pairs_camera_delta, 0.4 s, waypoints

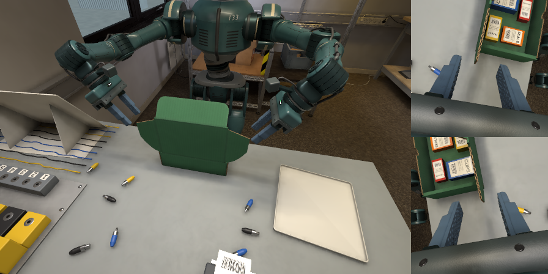R -232 -65 598, 54 69 48, -21 66 -72, 48. L 145 -13 540, -55 55 63, 19 -65 73, 48. Base. Camera 581, 0 -74 -68

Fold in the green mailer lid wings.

R: position x=+26 y=+37 z=+27 rotation rx=-0.2 ry=+0.4 rz=+0.3 grip=-4 | L: position x=-31 y=+30 z=+33 rotation rx=+0.0 ry=+0.3 rz=+0.3 grip=-4 | base forward=+0 left=+0 turn_left=+0.0
